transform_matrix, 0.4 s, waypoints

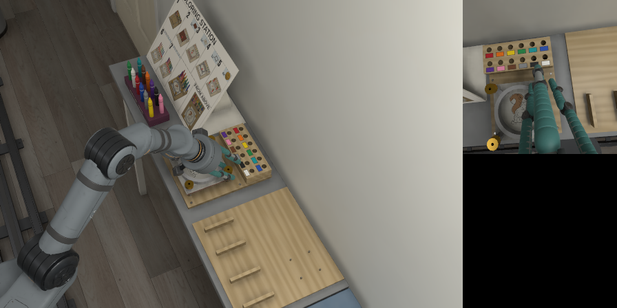R 727 288 924, 58 8 -81, 52 -80 29, 42. Base. Camera 287 -559 2295, 27 52 -81, 91 -41 4
matrix: 0.629 0.517 0.581 0.727 0.590 -0.804 0.077 0.288 0.506 0.294 -0.811 0.924; gripper: 0.042
base: 0.000 0.000 0.000

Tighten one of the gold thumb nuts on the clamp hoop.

matrix: 0.628 0.518 0.581 0.720 0.591 -0.803 0.077 0.288 0.506 0.295 -0.811 1.045
